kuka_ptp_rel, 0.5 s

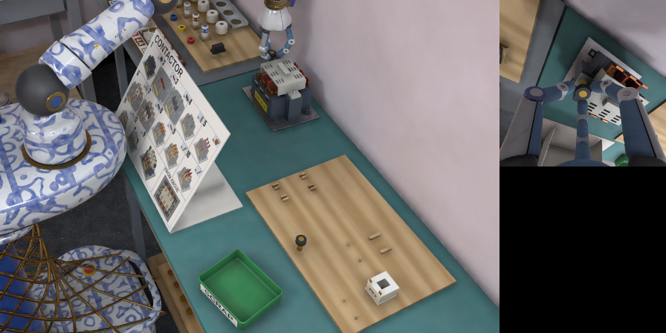R joints -18 64 -30 39 26 81 89, 694 90 988, 1 -1 -100, 0 -100 1, 29, tips 0 -22 146, 19 11 147, -20 11 146. Torso joints 576. Base. Camera -54 -1100 2006, 35 59 -73, 88 -47 4

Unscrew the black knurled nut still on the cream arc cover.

PTP_REL {A1 0.20, A2 -0.26, A3 0.76, A4 0.30, A5 -0.68, A6 -0.24, A7 -4.29}
GRIP(21.4)
SET_thumb({thumb_x 0.0, thumb_y 3.5, thumb_z 0.2})
SET_index({index_x -4.2, index_y -3.1, index_z 0.6})
SET_middle({middle_x 4.1, middle_y -2.0, middle_z 0.0})
